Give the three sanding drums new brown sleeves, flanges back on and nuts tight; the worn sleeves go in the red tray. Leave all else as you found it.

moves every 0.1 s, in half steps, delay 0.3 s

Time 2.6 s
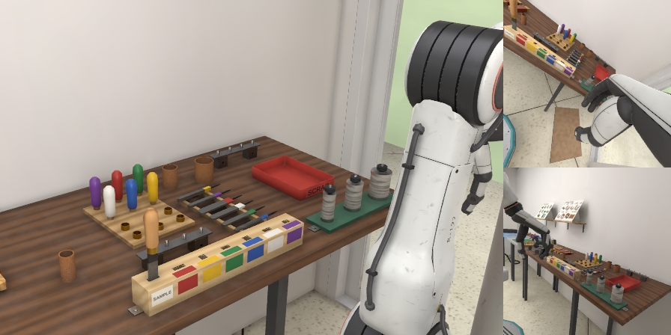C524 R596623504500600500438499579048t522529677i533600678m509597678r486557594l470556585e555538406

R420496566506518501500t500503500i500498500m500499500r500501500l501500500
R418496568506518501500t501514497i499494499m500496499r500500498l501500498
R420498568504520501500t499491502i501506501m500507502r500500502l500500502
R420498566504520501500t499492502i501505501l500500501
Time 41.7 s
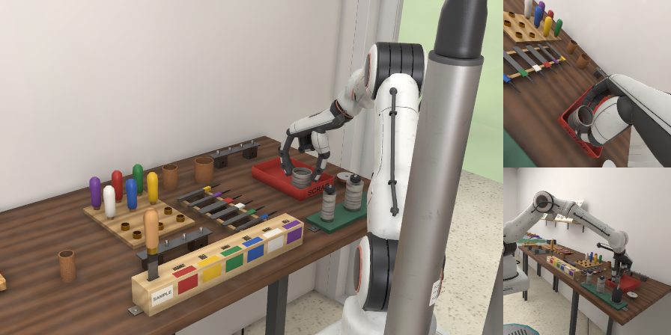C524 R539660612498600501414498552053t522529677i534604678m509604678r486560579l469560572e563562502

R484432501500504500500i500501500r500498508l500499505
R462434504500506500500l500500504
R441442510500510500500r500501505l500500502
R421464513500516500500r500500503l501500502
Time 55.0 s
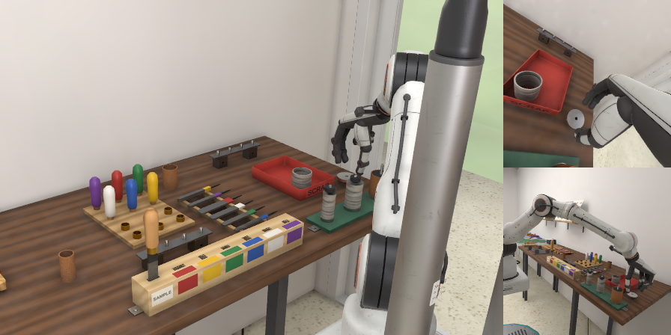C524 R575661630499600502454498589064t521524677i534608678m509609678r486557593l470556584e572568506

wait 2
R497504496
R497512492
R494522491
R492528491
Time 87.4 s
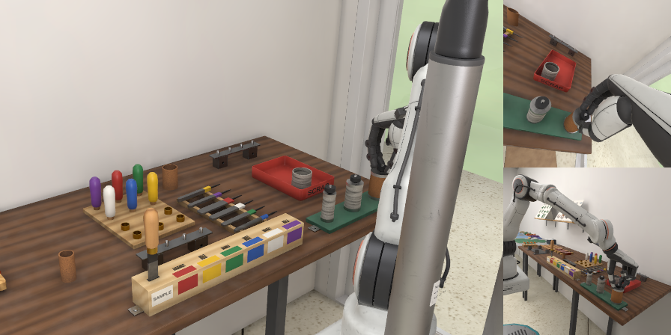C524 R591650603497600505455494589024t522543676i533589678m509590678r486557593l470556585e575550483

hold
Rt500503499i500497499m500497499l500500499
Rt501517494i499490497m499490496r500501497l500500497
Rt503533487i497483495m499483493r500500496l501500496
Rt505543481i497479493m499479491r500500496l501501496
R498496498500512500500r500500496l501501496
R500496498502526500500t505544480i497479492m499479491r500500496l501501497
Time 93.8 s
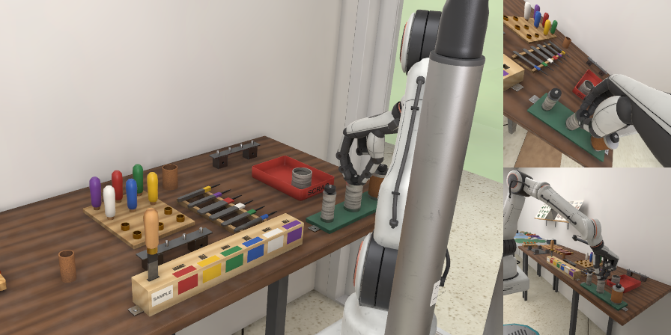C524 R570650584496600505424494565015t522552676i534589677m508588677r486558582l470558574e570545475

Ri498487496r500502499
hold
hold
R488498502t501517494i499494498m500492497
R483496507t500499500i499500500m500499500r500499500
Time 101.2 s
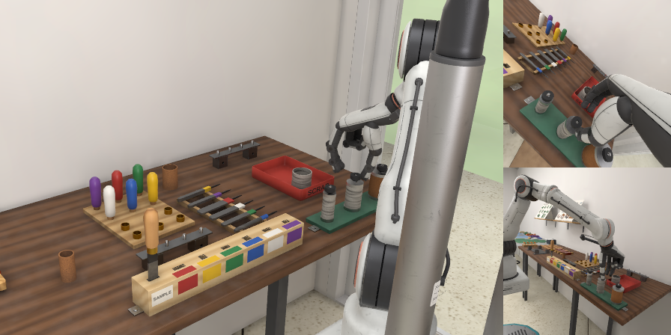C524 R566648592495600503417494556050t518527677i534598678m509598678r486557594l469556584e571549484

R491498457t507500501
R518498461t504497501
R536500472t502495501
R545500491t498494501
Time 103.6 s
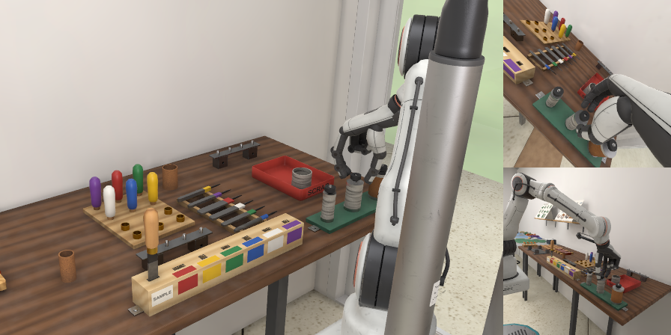C524 R570649585500600500417500556043t521534677i534598678m509598678r486557594l469556584e570547479

Rt500503500i500496500m500496500
Rt500504500i500496500m500495500
Ri500496500m500496500
Rt500503500i500496500m500495500
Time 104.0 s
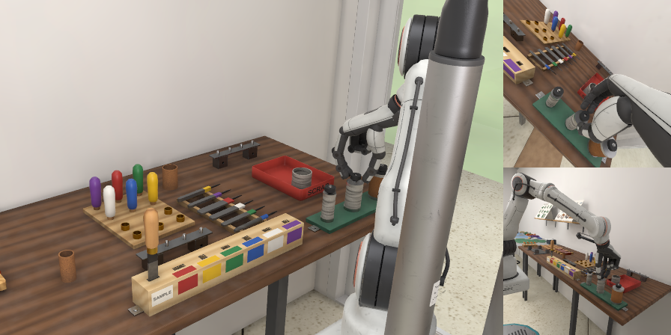C524 R570649585500600500417500556031t521540676i534593678m509593678r486557594l469556584e570547479

Rt500504500i500495500m500495500
Ri500495500m499500500
Rt500501499i500499499m500499499r500500499l501500500
R500500498t501506498i499498499m500497498r500500497l501500498
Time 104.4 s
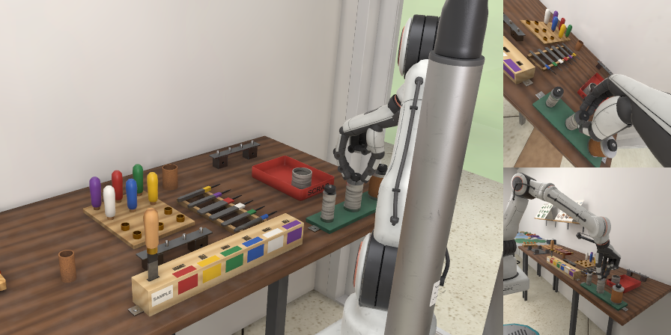C524 R570649585500600500417500556022t521544676i534588678m509587678r486557594l469556584e570547479

Rt501508498i499497499m500495499r500500496l501501496
Ri499497499r500500496
R500494498i499496499m500496499r500500496l501501496
R500486498r500500496l501501497
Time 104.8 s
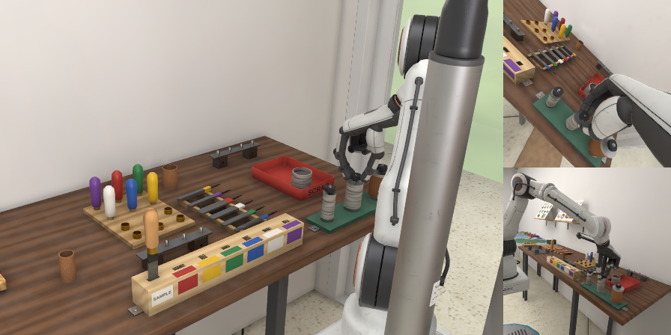C524 R570649585500600500417500556019t521545676i534586678m509587678r486557593l470556584e570547479

R500476498r500500496l500501497
R500470498r499501496l500500497
R491470497r499501496l500501497
R475474498
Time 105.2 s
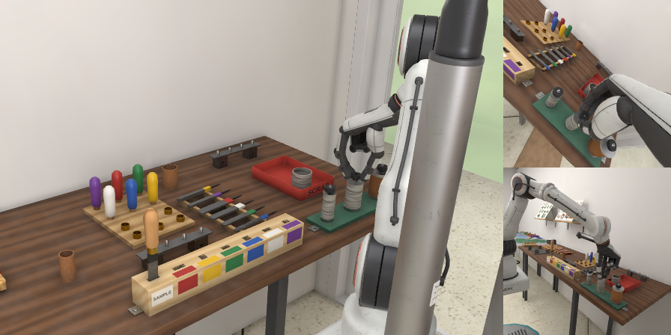C524 R570648585500600500417500556018t521546676i534586678m509586678r486557588l470557578e570547479

R451480498t500507498r500501497l500501497
R427488498
R410496496r500502498
R400498496
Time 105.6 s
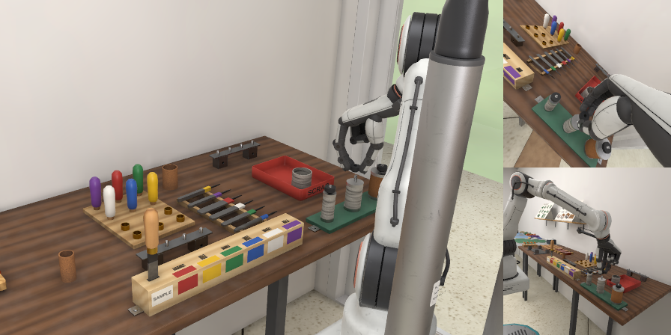C524 R568642585500600500417500556018t521546676i534586678m509586678r486558583l470559575e569546477

R402510496t500508498m499495498r499502499
R410528496t500510498i499495499r499502499
R427552498t501511497i499495498m500494497
R447574499
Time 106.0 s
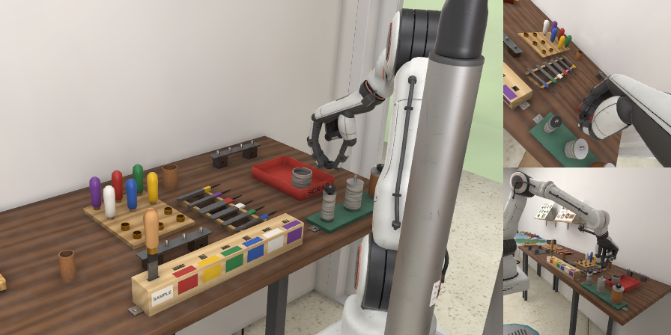C524 R549641585501600499417501556018t521546676i534586678m509586678r486559580l469559573e563544474

R465586498t501512497i499494498m500493498
R481582497
R493568497
R500552498
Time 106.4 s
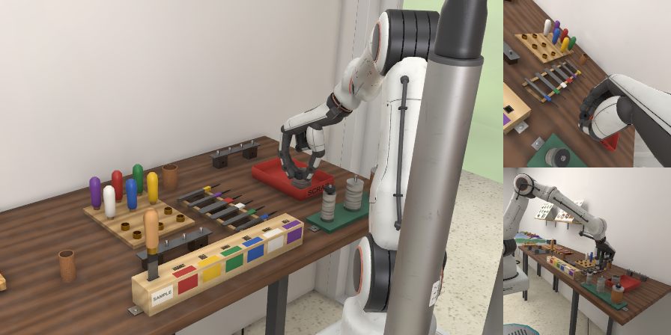C524 R533651585501600499417501556018t521546676i533585678m509585677r485561580l469559572e559545477

R502538498
R502528498t500510498i499495499m500494498
R502518498t500508498i499496499m500495498
R500512498
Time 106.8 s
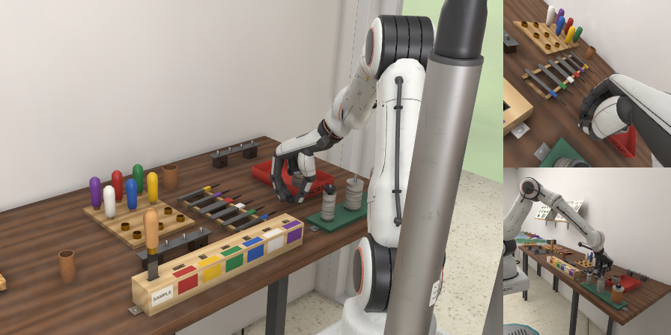C524 R530667585501600499417501556017t521546676i534585678m509585678r485561580l469559572e558548483

R500510498
hold
Rt500510498
Rt500511497i499495498m500494497
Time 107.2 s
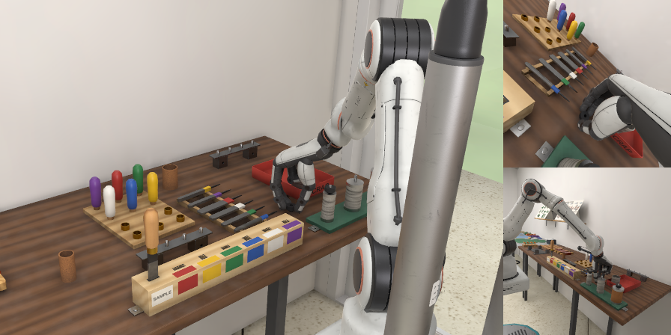C524 R530672585500600500417500556018t521546677i533585678m509585678r485561580l469559572e558549485

Rt500512496i499494498
hold
hold
hold
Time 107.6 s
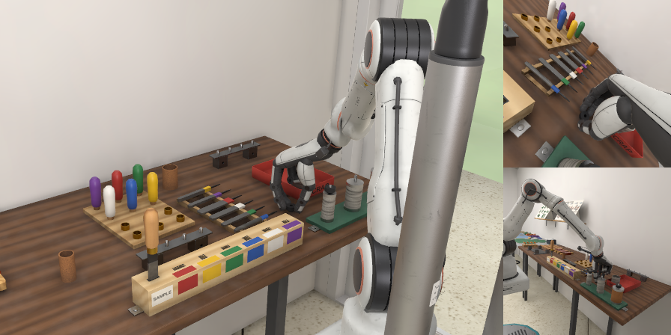C524 R530672584501600500417501556018t521546677i533585678m509585678r485561580l469559572e558549485

Rt500509498i499496499m500496498
Rt500503500i500499500m500498500
R500504498t500499500i500501500m500501500
R500502498t500499500i500501500m500501500
R500494498t500498500i500502500m500502500
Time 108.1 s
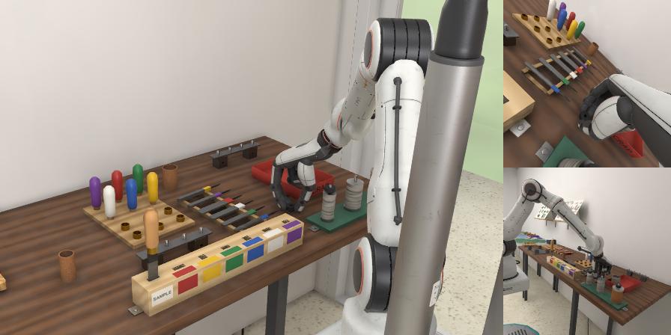C524 R530672584501600500417501556018t521546676i533585678m509585678r485561580l469559572e558549485

R502482498t500497500i500503500m500502500
R502458498t500494500i500507500m500507500r500499502l500499502
R504436497t500489500i500512500m500512500r500498506l500498505
R508416499t500488500i500513500m500513500r500499504
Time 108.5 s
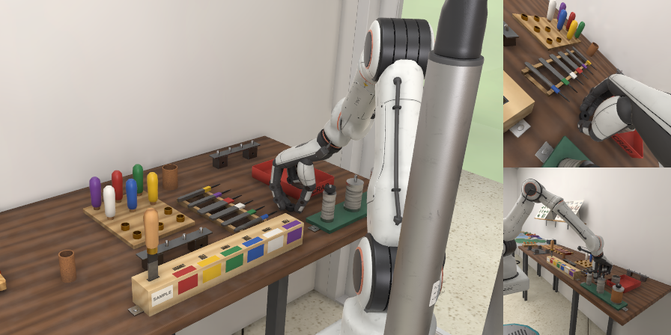C524 R530671585500600500417500556021t521544676i534587678m509587678r485561580l469559572e558549485

R518408499t500493500r500498509l501498507
R538410500500500502500t500497500l501499506
R557422501r500499507l501499506
R577448500l501500503
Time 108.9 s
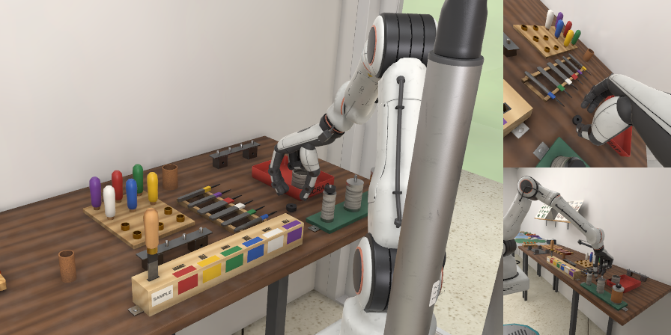C524 R531659584500600500417500556044t521533676i534599678m509599678r486559585l469557577e558546479

R591470499500500502500
R599490500
R599502500
R589516500498500500500
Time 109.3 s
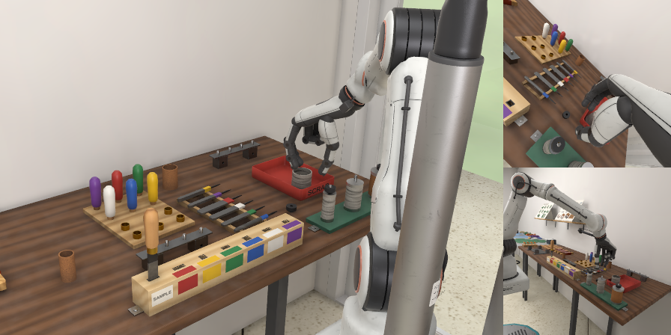C524 R542643585499600501417499556051t521530676i534603678m509602678r486557593l469556584e561543474

R573524500500500502500
R546530498
R524534498
R508534499
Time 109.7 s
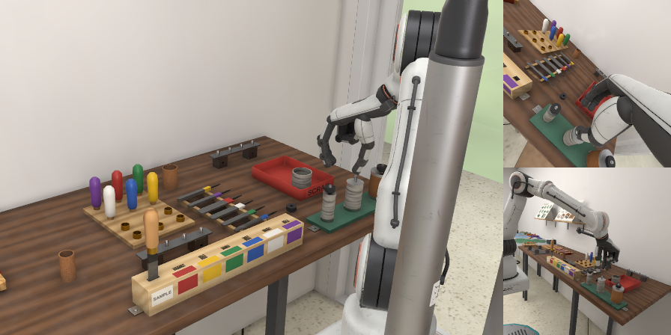C524 R563643585497600502417497556051t521530676i534603678m509602678r486557593l470556584e568545476

R502530498
R500522498
R500516498
R498508498
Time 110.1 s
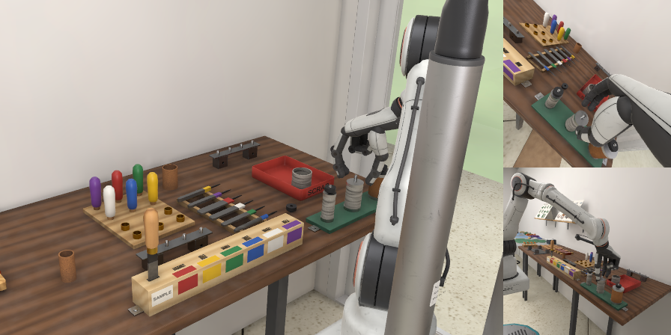C524 R570650585496600502417496556051t521530676i534603678m509602678r486557593l470556584e571547480

hold
hold
hold
hold
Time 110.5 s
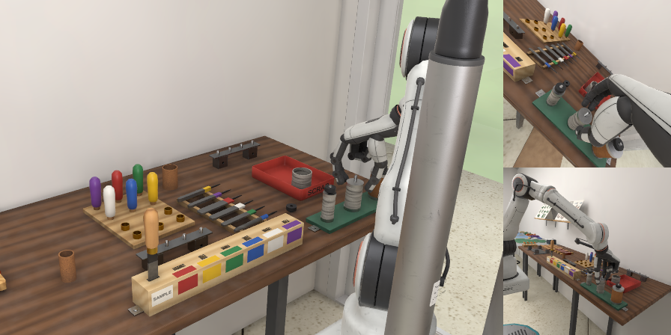C524 R570654585497600502417496556051t521530676i534603678m509602678r486557593l470556584e571548481

Rt500505500i500495500m500495500
hold
Ri500495500m500495500
Rt500503500i500495500m500495500
Rt500503500i500495500m500495500
Rt500504500i500495500m500495500
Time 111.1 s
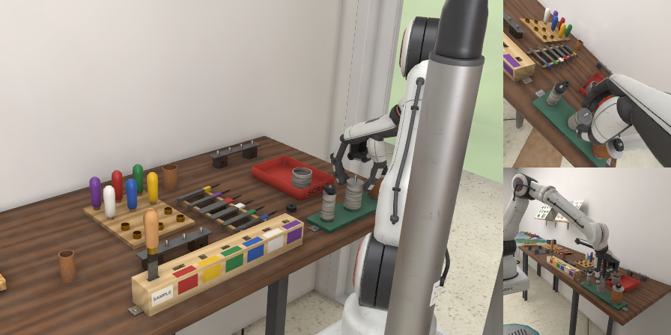C524 R570654585497600502417496556043t521534676i534599678m509599678r486557593l470556584e571548481

Rt500499500i500495500m500500499
Rt500503500i500499500m500498499
Rt501509498i499497499m500495498r500500497l500500498
Rt501514497i499495498m499493498r500500496l501500496
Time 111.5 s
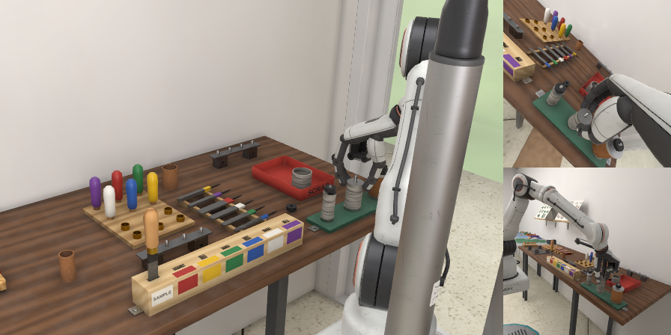C524 R570654585497600502417496556036t521536677i534593678m509594678r486557593l470556584e571548481

R500494498t501510498i499496499m499495499r500500496l501501496
R500482498t501511498i499495499m500493499r500500496l501501496
R500470498m500493498r500501496l501501497
R500460498i499494499r500501496l501501497
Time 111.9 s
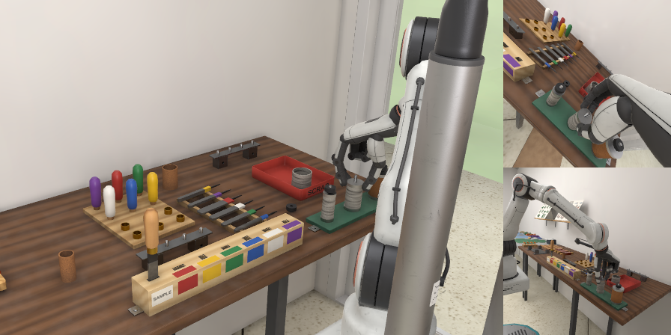C524 R570654585497600502417496556034t521537676i534593678m509593678r486557591l470556582e571548481

R493458497r500501496l500501497
R483460497t500513497i499494498m500493497r500501496l500501497
R459472497t500515496i499493498m500492497r500501496l500501497
R433482497l500501497
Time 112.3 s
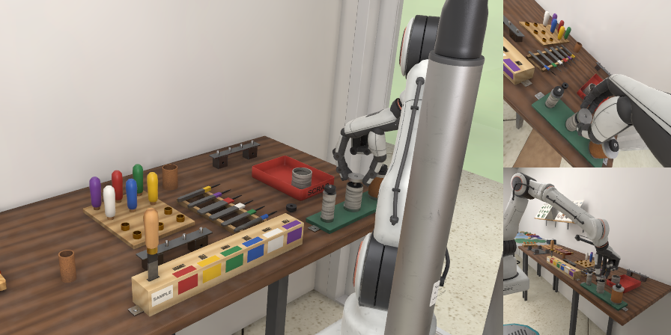C524 R570649585497600502417496556034t522537677i534592678m509593678r486558586l470557578e571547479

R410492494r499501497
R398496494r499502498
R398508494
R406526493
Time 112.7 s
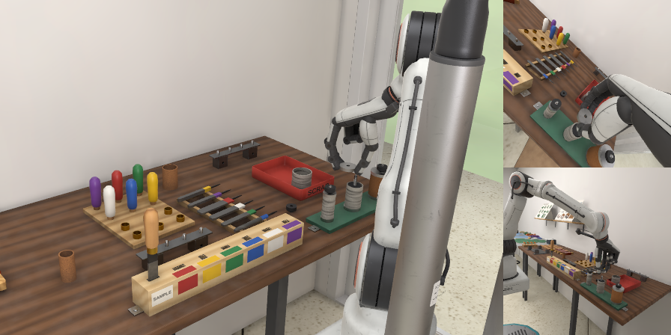C524 R561643584497600502417496556034t521537676i533592678m509593678r486559581l469559573e567545476

R422550495
R442574495
R465584496
R483578497
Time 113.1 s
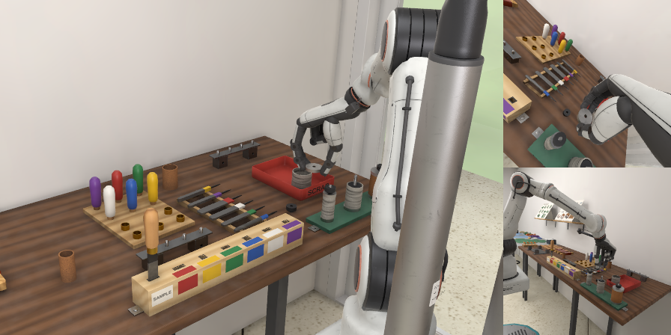C524 R540645584498600502417497556034t521537676i533592678m509593678r485560580l469559572e561543473

R493564497
R500548498
R502534498
R502520498
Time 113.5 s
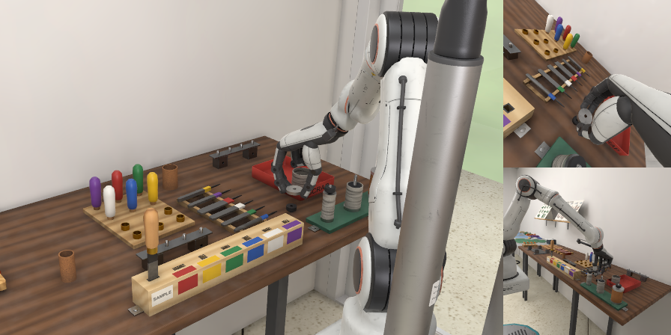C524 R531662583498600501417497556034t521537676i533592678m509593678r485560580l469559572e559546480

R500512498
hold
hold
hold
